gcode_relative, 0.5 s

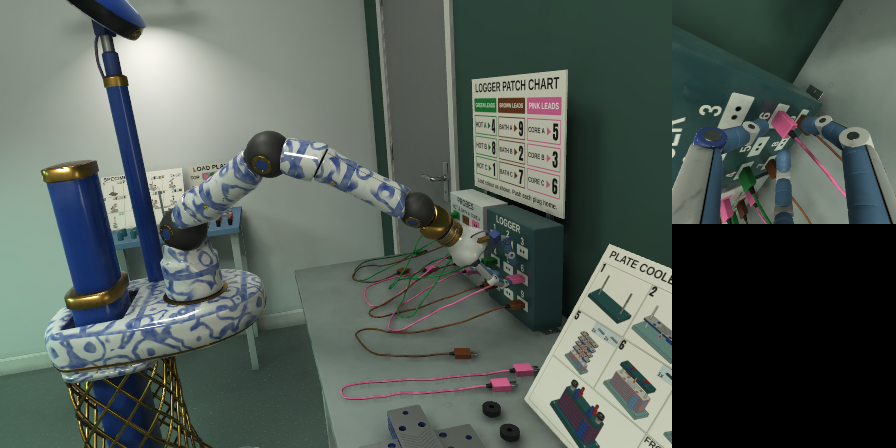R 755 -272 133, 75 -3 -66, -66 0 -75, 42, tips 0 -28 146, 27 15 147, -25 14 147. Base. Camera 256 -1191 547, 14 95 -26, 98 -18 -10

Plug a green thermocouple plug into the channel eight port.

G91 G1 X-18.6 Y80.5 Z55.9 A-0.1 B-0.3 C0.4 S40.5
M100 (thumb) 0.0 0.0 1.0
